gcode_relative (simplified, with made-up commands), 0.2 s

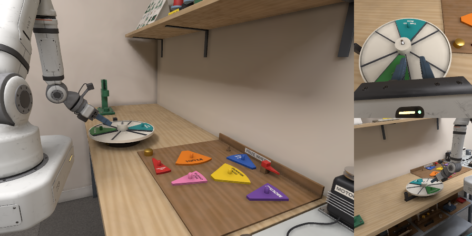R 272 376 111, 75 24 -62, 31 -95 1, 30. Camera 315 -546 374, 27 93 -26, 96 -27 3

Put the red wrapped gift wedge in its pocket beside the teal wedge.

G91 G1 X31.5 Y-45.3 Z-3.9 A-0.2 B0.9 C-11.6 S30.4
